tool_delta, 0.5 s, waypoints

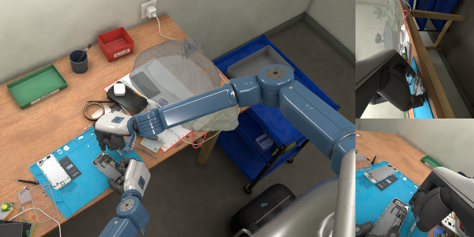R -117 1268 627, -18 97 -14, -85 -8 52, 0, tips 29 62 114, 25 67 176, 9 62 106, -14 57 94, -31 55 85. L -50 1304 538, -59 66 46, -61 1 -79, 38, tips 20 -24 176, 21 -105 178, 9 -62 94, -14 -59 84, -30 -58 76. Camera 1323, 11 85 52, 99 -13 0

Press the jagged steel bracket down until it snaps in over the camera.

R505498523506505515500t500500500i500501500m500500500r500499501l500500500 L502500502500500500485t502494499i501506499m500500500r499500500l501500500
